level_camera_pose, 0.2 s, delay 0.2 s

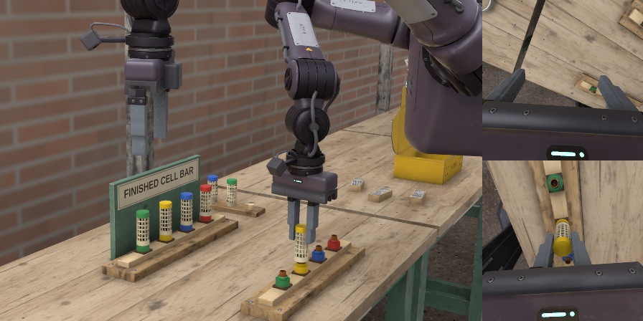R 122 443 1255, 0 100 0, -82 0 57, 24. L -130 227 1057, 0 100 0, 13 0 99, 110. Base. Camera 549, 1 24 97, 100 -2 0
R530611564500600500418500557024 L468557514500600500513500599110 B500500500

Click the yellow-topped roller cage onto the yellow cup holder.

R531615564500600500418500557000
